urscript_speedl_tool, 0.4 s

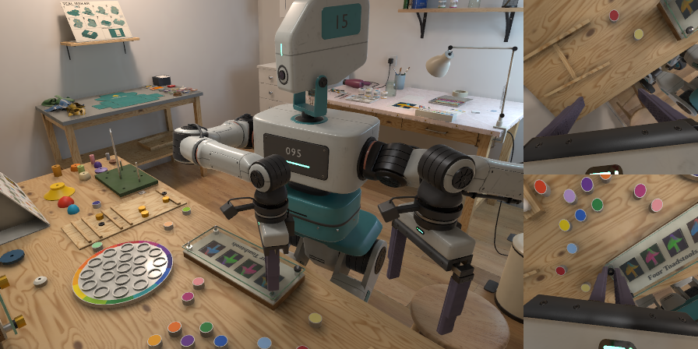R 8 546 612, 0 100 0, -13 0 99, 16. L 270 492 500, 0 100 1, -31 -2 95, 128. Base. Camera 617, -1 43 90, 100 3 0

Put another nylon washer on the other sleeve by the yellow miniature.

speedl(in_tool([0.001, -0.001, 0.016, 0.00, 0.00, 0.00]), a=5) # right
rq_move(238) # right
speedl(in_tool([0.000, 0.000, 0.000, 0.00, 0.00, 0.00]), a=5) # left
rq_move(0) # left
set_base([0.000, 0.000, 0.000])
